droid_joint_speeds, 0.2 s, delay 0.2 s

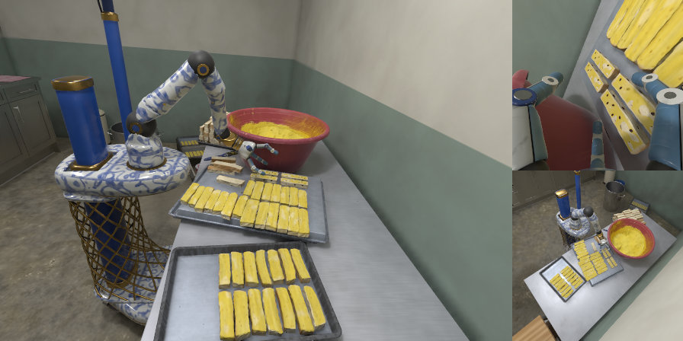R joints 3 40 26 132 36 -61 157, 587 72 965, 87 -16 -47, -46 7 -88, 110, tips 0 -63 147, 55 32 147, -55 31 147. Torso joints 583. Base. Camera 455 -985 1489, 7 88 -47, 100 -4 7

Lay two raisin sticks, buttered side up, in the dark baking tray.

[0.01, 0.01, 0.01, -0.02, 0.00, 0.03, 0.00, 0.22, 0.000, 0.000, 0.000, 0.000, 0.000, 0.000, 0.000, 0.000, 0.000, 0.000, 0.000, 0.000, 0.00]
